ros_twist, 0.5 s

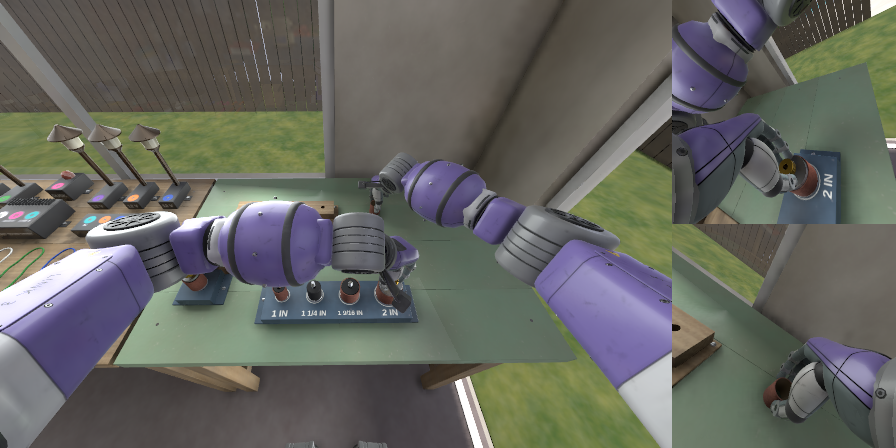R 679 -128 35, 0 0 -100, 100 0 0, 28, tips 15 26 124, 24 69 125, 6 69 125, -10 43 56. L 379 -119 99, 0 0 -100, -63 78 0, 21, tips 16 -28 124, 24 -64 125, 5 -64 124, -10 -43 56. Base. Head 0 48. Camera 151 0 528, 67 0 -74, 0 -100 0

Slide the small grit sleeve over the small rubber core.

right_twist: {linear: {x: 0.000, y: 0.000, z: 0.000}, angular: {x: 0.00, y: 0.00, z: 0.00}}
right_gripper: {position: 0.014}
right_thumb: {thumb_x: 0.000, thumb_y: 0.000, thumb_z: 0.000}
right_index: {index_x: 0.000, index_y: 0.000, index_z: 0.000}
right_middle: {middle_x: 0.000, middle_y: 0.000, middle_z: 0.000}
right_ring: {ring_x: 0.000, ring_y: 0.000, ring_z: 0.000}
left_twist: {linear: {x: 0.000, y: 0.001, z: 0.051}, angular: {x: 0.00, y: 0.00, z: 0.02}}
left_gripper: {position: 0.031}
left_thumb: {thumb_x: 0.000, thumb_y: 0.008, thumb_z: 0.000}
left_index: {index_x: 0.000, index_y: -0.009, index_z: 0.000}
left_middle: {middle_x: 0.002, middle_y: -0.009, middle_z: 0.002}
left_ring: {ring_x: 0.000, ring_y: 0.003, ring_z: 0.014}
cmd_vel: {linear: {x: 0.000, y: 0.000}, angular: {z: 0.000}}
head: {pan: 0.00, tilt: 0.00}
